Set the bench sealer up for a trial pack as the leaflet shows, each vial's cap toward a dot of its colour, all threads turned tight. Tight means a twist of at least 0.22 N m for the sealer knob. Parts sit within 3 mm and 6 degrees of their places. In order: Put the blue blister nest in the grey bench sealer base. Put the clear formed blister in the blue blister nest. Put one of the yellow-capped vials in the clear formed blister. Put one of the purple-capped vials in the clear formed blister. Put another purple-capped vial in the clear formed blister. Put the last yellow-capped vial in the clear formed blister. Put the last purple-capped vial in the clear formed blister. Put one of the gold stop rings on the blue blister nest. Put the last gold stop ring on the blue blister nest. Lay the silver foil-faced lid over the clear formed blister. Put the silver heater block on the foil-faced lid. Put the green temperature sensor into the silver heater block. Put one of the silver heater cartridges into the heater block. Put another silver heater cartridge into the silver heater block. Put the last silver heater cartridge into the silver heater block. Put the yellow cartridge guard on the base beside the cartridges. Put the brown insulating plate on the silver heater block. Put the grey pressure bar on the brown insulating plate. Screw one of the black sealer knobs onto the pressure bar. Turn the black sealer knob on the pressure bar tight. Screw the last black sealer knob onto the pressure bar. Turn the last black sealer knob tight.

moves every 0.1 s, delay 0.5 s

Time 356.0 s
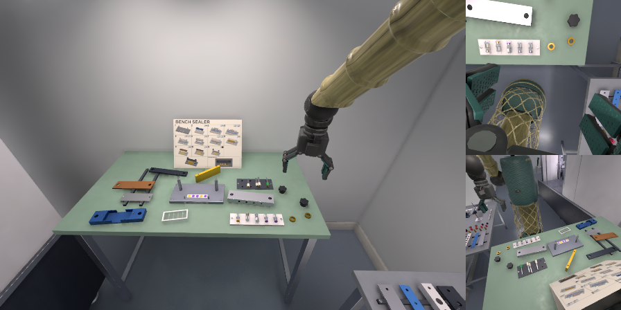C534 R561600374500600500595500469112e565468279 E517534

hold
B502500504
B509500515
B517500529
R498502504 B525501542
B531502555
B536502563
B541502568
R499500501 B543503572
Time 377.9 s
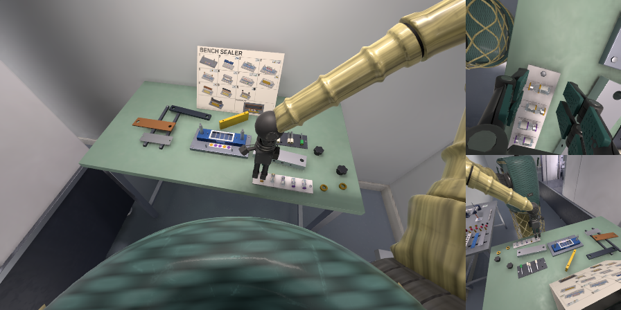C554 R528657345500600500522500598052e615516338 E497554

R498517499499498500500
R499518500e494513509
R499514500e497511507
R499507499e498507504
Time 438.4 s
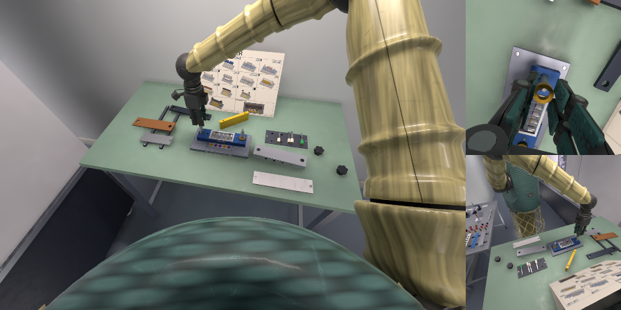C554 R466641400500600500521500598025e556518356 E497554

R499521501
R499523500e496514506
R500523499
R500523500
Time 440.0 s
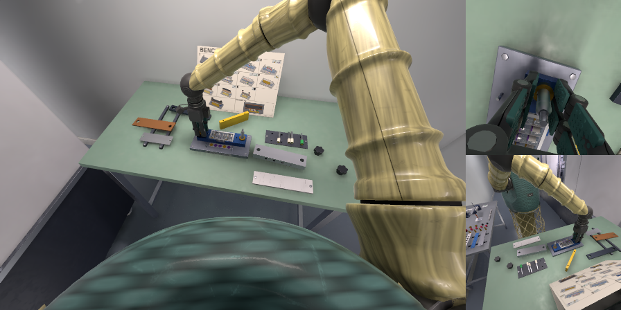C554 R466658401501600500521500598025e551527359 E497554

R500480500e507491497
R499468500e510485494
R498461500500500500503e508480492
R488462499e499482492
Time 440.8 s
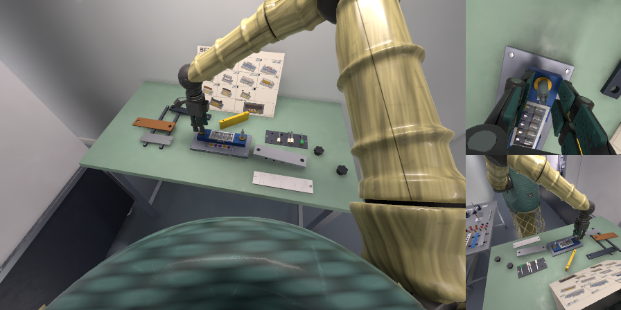C554 R466646401500600500521500598038e555521357 E497554

R452517498500500500506e458523504
R452517498e458524502
R452516497501500500505e458523499
R452518497e458524497
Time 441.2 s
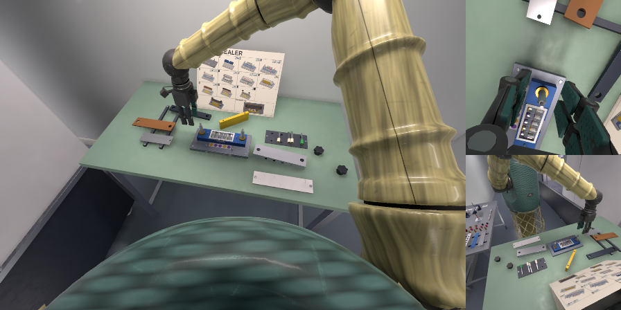C554 R451640400500600500521500598051e544520356 E497554

R453518498501500501504e459525496
R460520498e465527497
R470521498
R483520500
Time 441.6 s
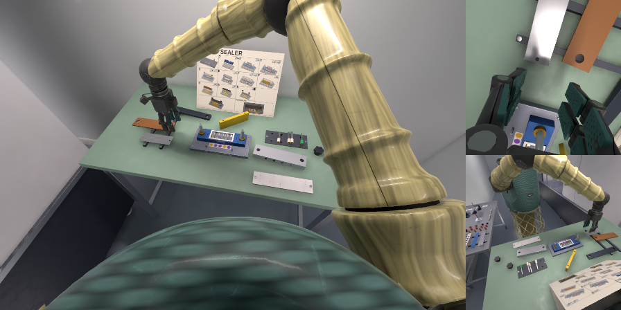C554 R430647399501600499521501598062e525531357 E497554

R493516500
R499509500
hold
R500500500
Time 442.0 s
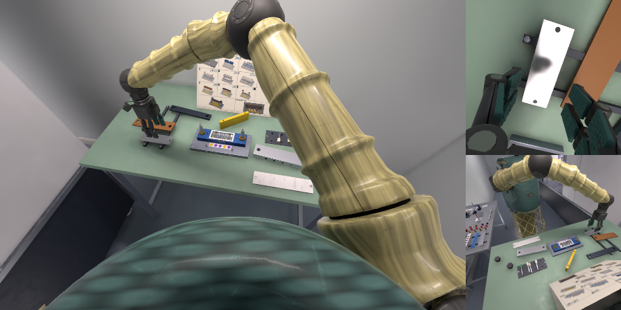C554 R413656399501600499521501598066e510542356 E497554

hold
R500501500
R500508501
R500515501
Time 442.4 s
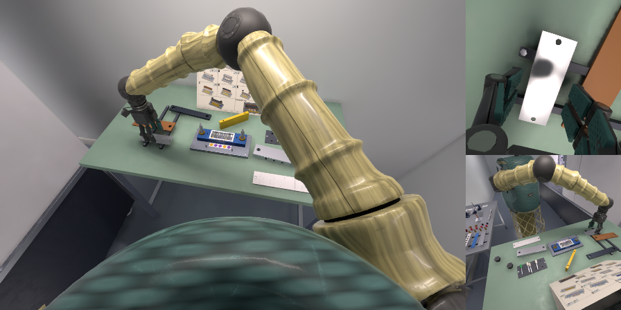C554 R411660399500600500521500598066e507545356 E497554

R500517500
R500514499
R500507499
hold
hold
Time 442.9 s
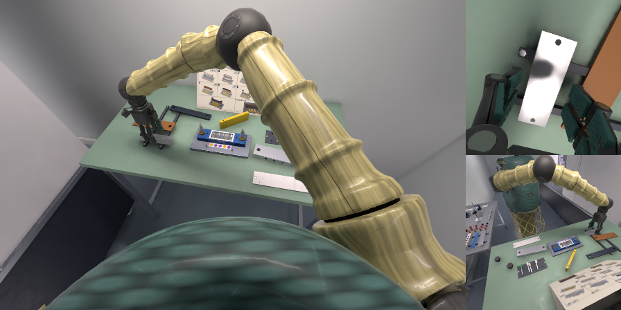C554 R411662399500600500521500598066e506547356 E497554

R500500500
R500500500500500500481
hold
hold
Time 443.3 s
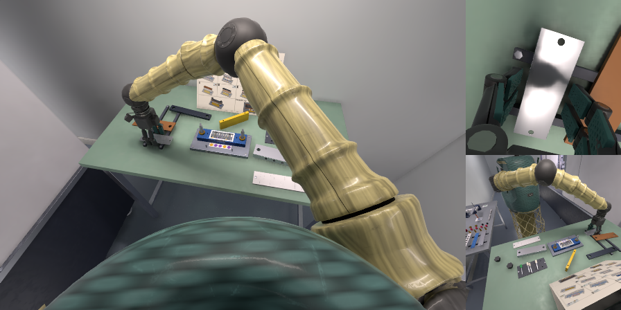C554 R411667399500600500521500598066e506549356 E497554

hold
R500498500
R500490500
R500479500
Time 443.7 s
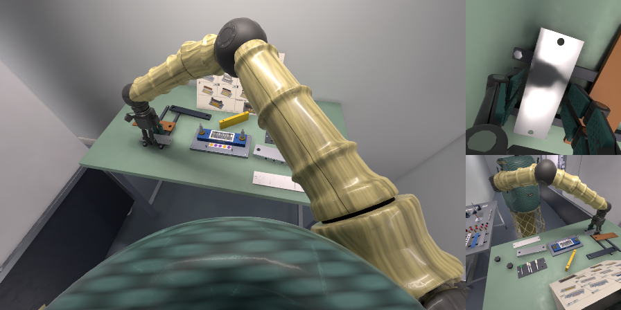C554 R411667399500600500521500598051e506549356 E497554

R501467500e508481499
R503459499e512477499
R514458500
R528464499
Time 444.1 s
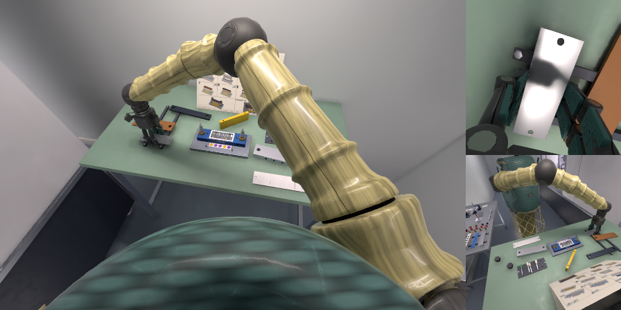C554 R411666399500600500521500598051e506548356 E497554

R541476499
R549487499e543477505
R552494499e546481505
R553495499e545482503
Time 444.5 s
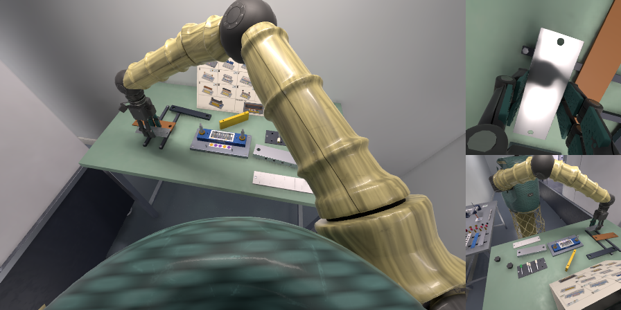C554 R413649399500600501521499598051e511537355 E497554

R553495498e544483501
R553494498e544483499
R553495498e543484497
R553495499e543486496
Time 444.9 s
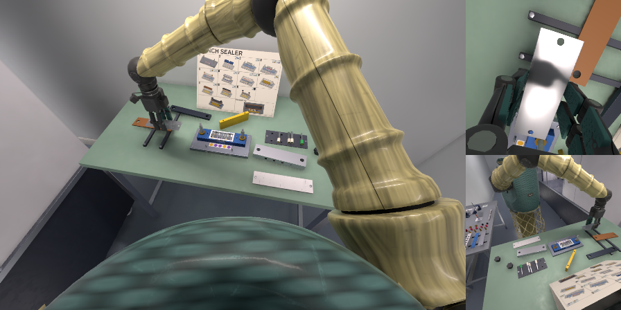C554 R433642398500600501521499598051e529526356 E497554

R552495499e543488495
R551494499e543488493
R551497498e541491493
R548502499e538494493
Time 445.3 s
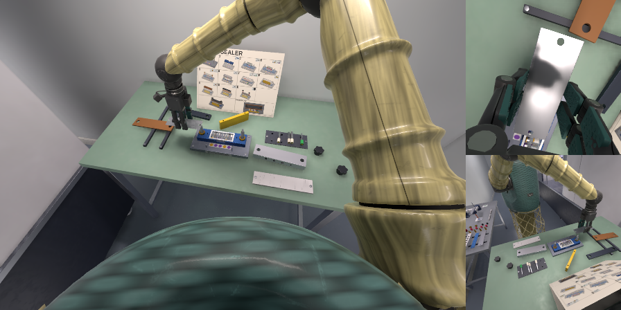C554 R456640397500600501521500598051e548518355 E497554

R536513499e525502498
R523525499e512511504
R510531500e500514507
R503530500e494515508
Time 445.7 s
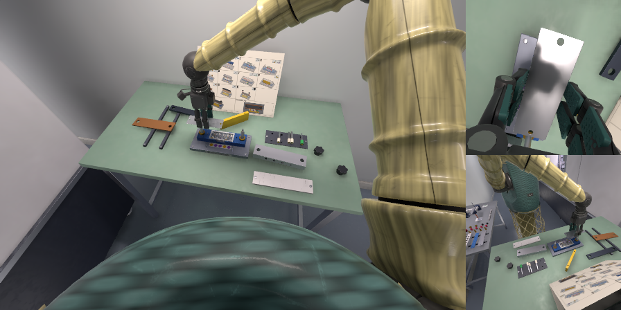C554 R478638396500600500521500598051e567513352 E497554

R499524500e493512507
R500518500e494509505
R500509500e497504502
Re499502501
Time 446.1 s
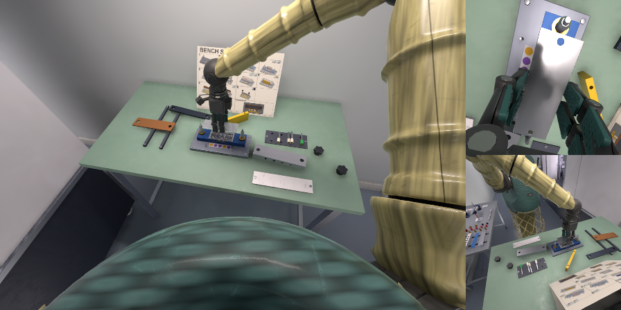C554 R489647396500600500521500598051e574516353 E497554

hold
hold
hold
hold
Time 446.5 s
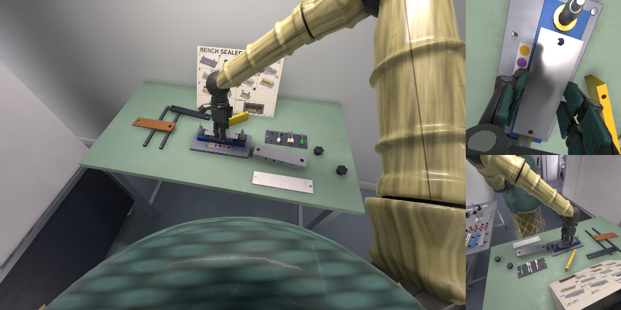C554 R490655396500600500521500598051e572520355 E497554

R499500499
hold
R499500500
hold
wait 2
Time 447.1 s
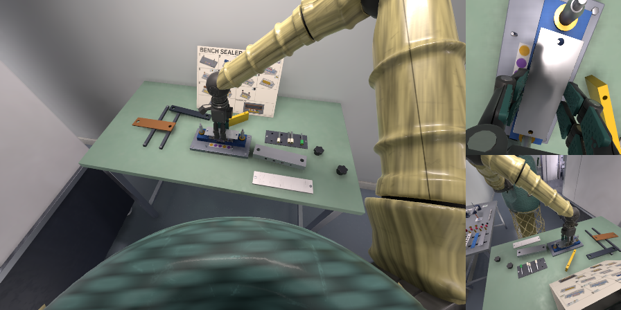C554 R489655396500600500521500598051e572520355 E497554

R500503499
R500507499
R500509499
R500507500
R500504500
hold
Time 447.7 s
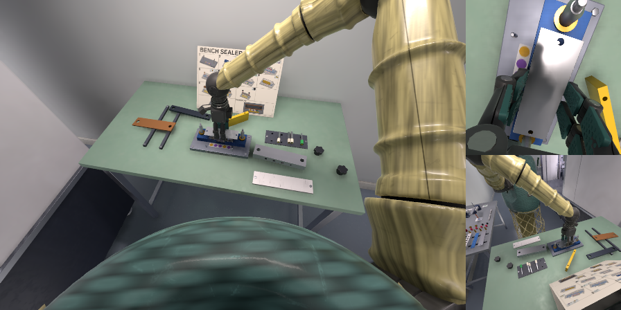C554 R489655396500600500521500598051e571520356 E497554

hold
R500500500500500500512
hold
hold
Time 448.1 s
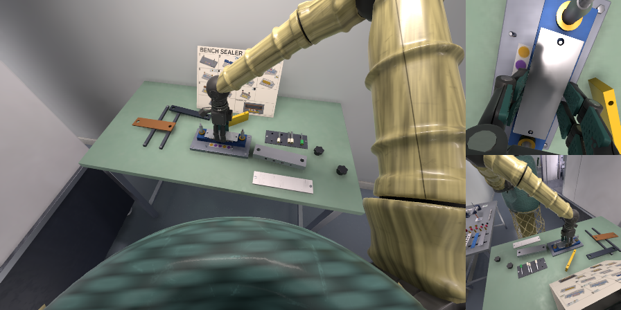C554 R489659396500600500521500598051e570522356 E497554

hold
R500498500
R500490500
R500480499
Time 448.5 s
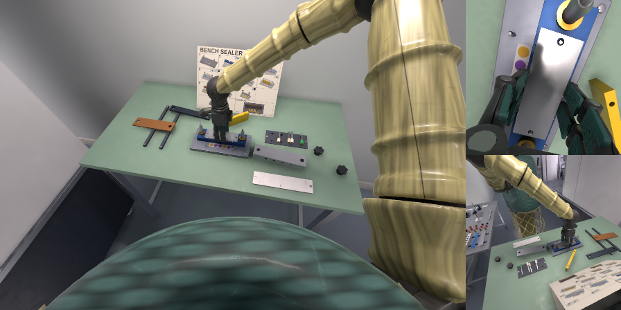C554 R489659396500600500521500598063e570522356 E497554

R503469498e513484491
R508462496e520480487
R520462493500501500500e527477483
R532470487499502500504e532478481
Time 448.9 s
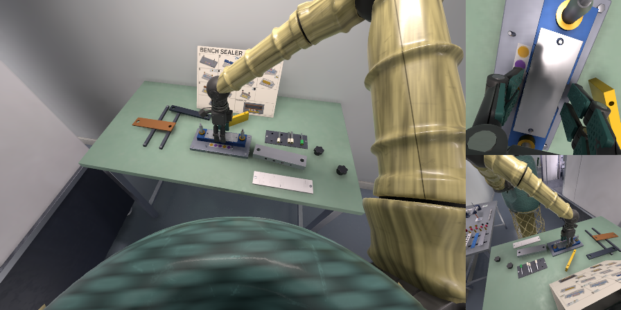C554 R489657396500600500521500598064e571521356 E497554

R540483484499503500500e537483481
R545495483e538489483
R547504482500502500500e537493483
R547507482500503499504e536495483
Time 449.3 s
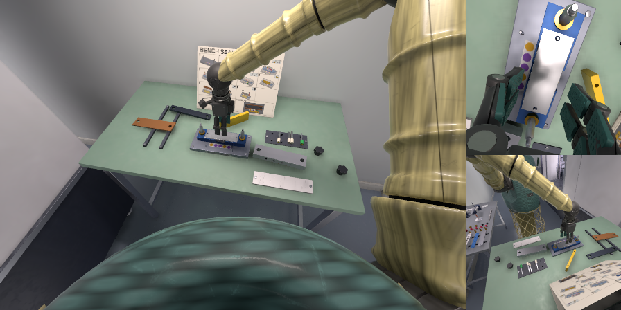C554 R494643394500600500521500598064e579512350 E497554

R546508481499503499500e536498483
R546507482499503500504e536498482
R546508482500503500500e535498481
R545508482500502499500e534500480
